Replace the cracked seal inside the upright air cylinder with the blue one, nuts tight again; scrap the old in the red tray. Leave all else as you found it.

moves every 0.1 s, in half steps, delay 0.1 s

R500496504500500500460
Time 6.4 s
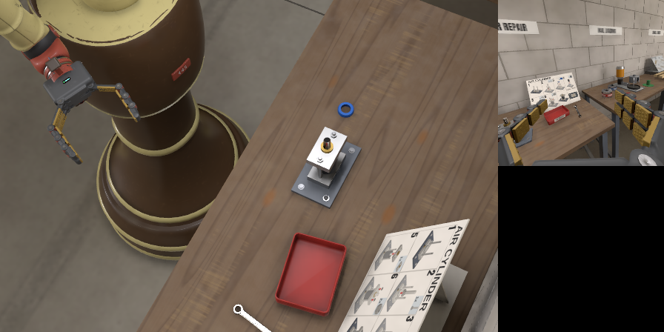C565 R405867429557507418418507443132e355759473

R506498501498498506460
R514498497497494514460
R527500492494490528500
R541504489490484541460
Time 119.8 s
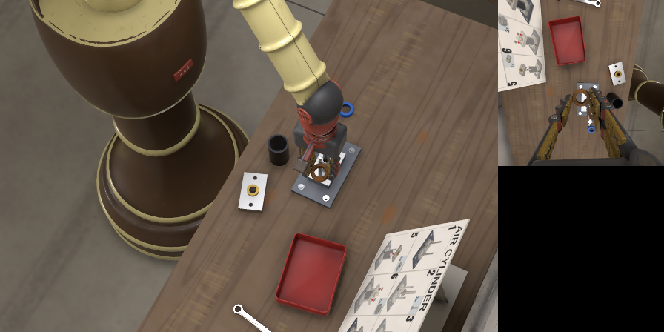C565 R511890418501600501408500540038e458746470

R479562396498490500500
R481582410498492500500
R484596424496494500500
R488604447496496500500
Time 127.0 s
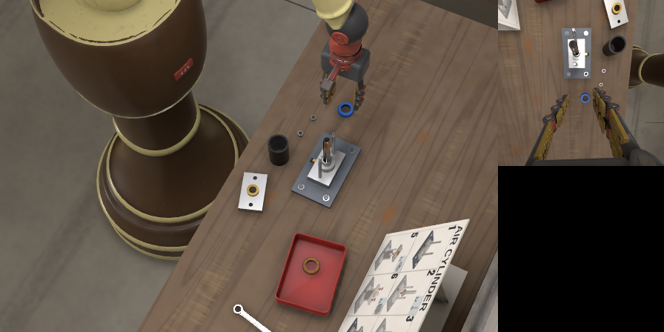C565 R526907475500600499411500545052e473747496

R513596563
R508594543502502498500
R502578522
R499554508
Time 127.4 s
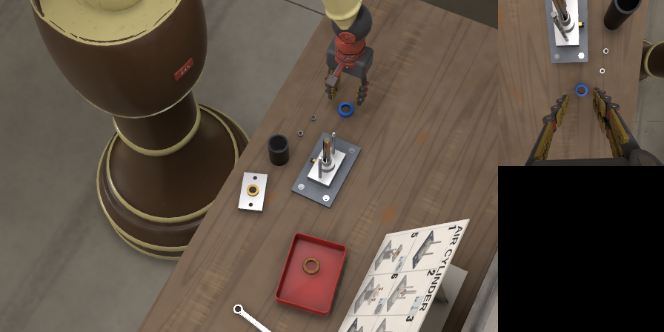C565 R529926487500600500412500547052e485760500

R496526502
hold
R498496500
hold
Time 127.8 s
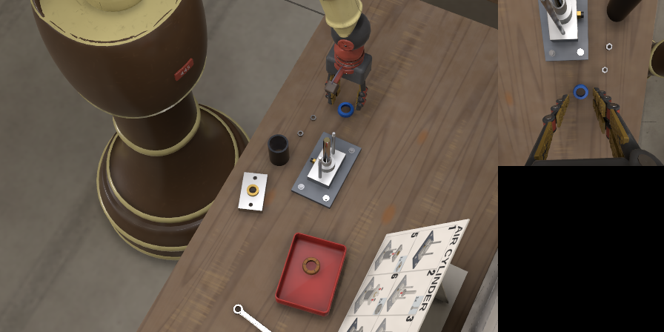C565 R529932487500600500412500547052e489765500

hold
hold
R498498498
R496498496
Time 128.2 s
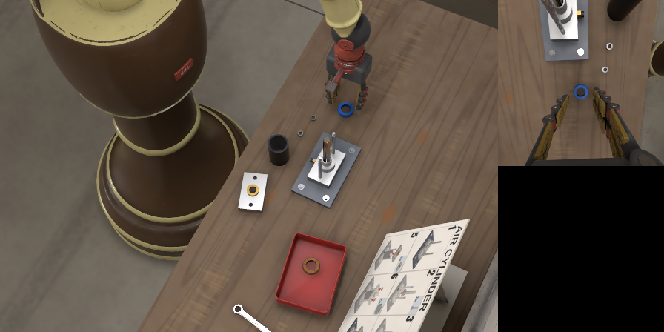C565 R529932487500600500411500547052e489766500

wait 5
R498496500
hold
hold
hold
hold
R496496502
hold
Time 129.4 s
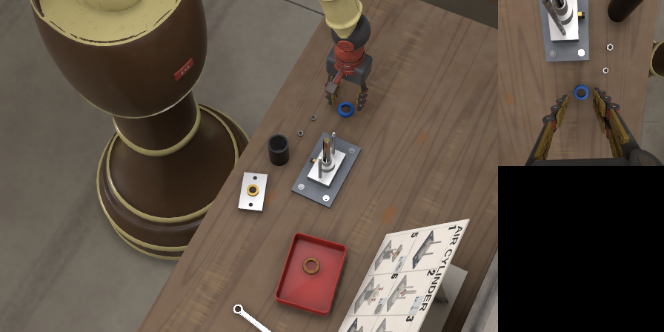C565 R529932487500600500412500547052e489766499

hold
hold
R494516499
R492534499500502500500
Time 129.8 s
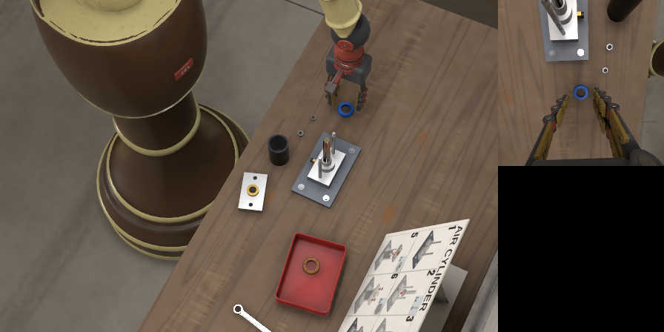C565 R529933487501600500412501547052e489766499

R492540499
R498526498
R498512500
hold
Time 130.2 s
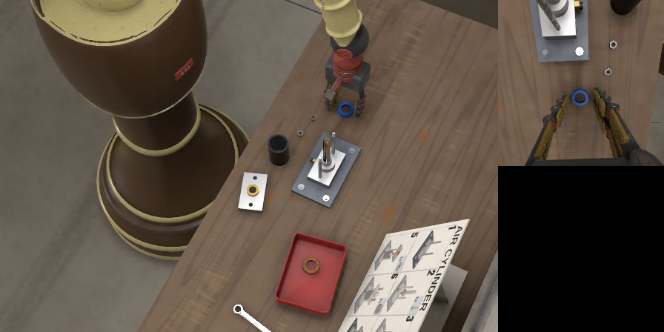C565 R529940486500600500412500547052e492772498

hold
R496496500500500500483
R496498500
hold
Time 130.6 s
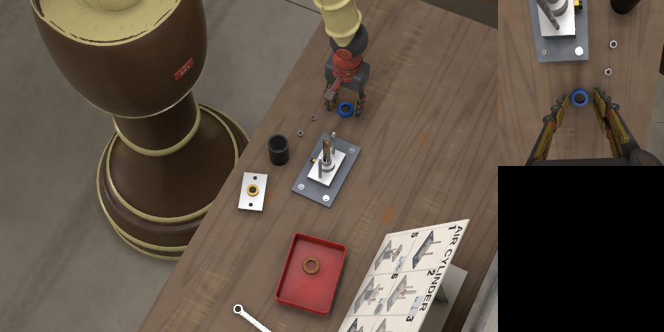C565 R529940487500600500412500547052e492772498

hold
hold
hold
hold
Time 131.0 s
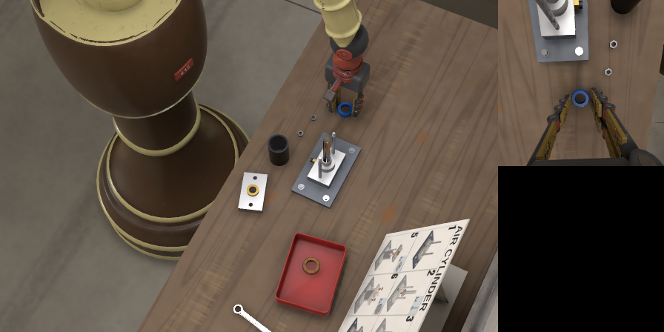C565 R529940487500600500412500547038e492772498

hold
hold
hold
R498478500
R498456500
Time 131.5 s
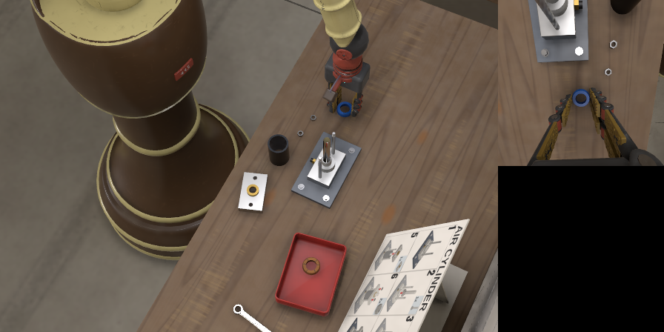C565 R528940487500600500412500547038e492772498

R496424496
R493404491
R492388481
R488382471
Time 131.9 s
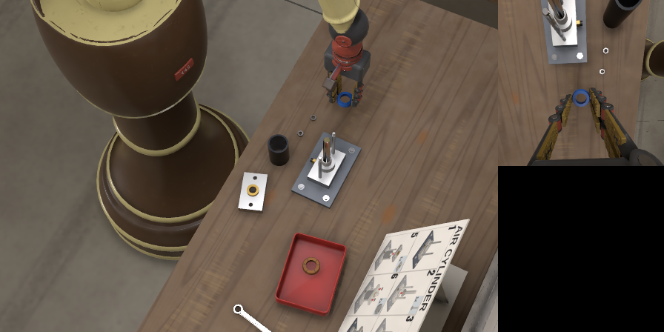C565 R528924485501600500412501547037e486761500

R484384454
R479392440
R472406423
R469422411
